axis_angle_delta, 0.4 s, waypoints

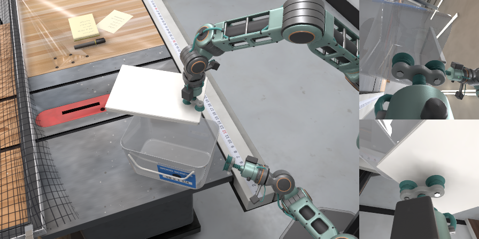R 556 -420 239, 0 0 -100, 58 -82 0, 0. L 513 -246 119, 78 -61 14, -10 10 99, 40. Camera 854 373 1148, -19 -62 -76, -94 33 -3

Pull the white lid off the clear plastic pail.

right position: -1.1 -9.9 -0.9; rotation: -0.10 -0.01 0.99 5.4
left position: -2.2 1.9 2.9; rotation: -0.59 -0.77 0.26 0.3
